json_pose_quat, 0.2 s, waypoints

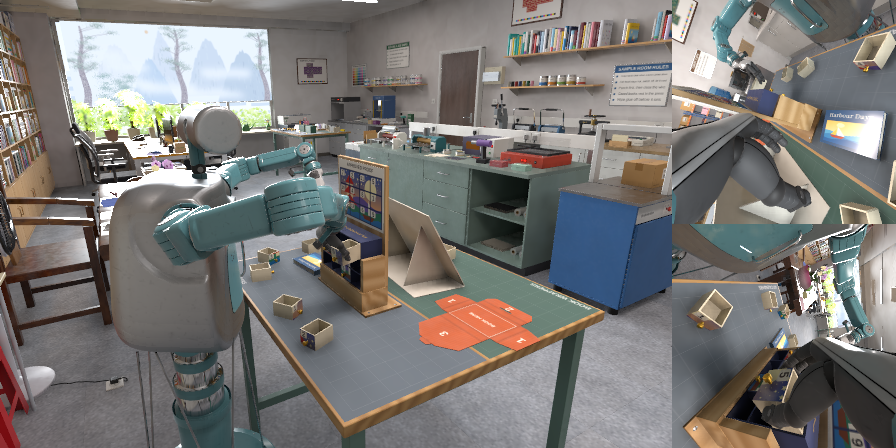R 435 -25 192, 46 23 -86, -43 90 1, 48, tips 14 14 124, 21 77 125, 4 78 125. L 448 423 213, 35 1 -94, -1 100 0, 68, tips 15 -5 124, 21 -88 125, 4 -88 125. Base. Camera 278 -1113 628, 13 94 -30, 99 -14 -3
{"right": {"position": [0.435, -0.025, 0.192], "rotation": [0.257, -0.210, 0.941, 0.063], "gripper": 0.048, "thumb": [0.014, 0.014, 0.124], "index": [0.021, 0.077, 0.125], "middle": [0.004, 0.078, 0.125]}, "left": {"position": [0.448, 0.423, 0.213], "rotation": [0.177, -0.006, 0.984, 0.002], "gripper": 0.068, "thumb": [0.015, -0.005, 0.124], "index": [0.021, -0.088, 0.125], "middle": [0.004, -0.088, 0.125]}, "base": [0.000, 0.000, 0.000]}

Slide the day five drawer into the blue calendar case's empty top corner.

{"right": {"position": [0.452, -0.012, 0.197], "rotation": [0.235, -0.189, 0.952, 0.052], "gripper": 0.034, "thumb": [0.016, 0.033, 0.121], "index": [0.021, 0.065, 0.123], "middle": [0.004, 0.071, 0.124]}, "left": {"position": [0.449, 0.423, 0.213], "rotation": [0.178, -0.008, 0.984, 0.003], "thumb": [0.015, -0.004, 0.124]}}
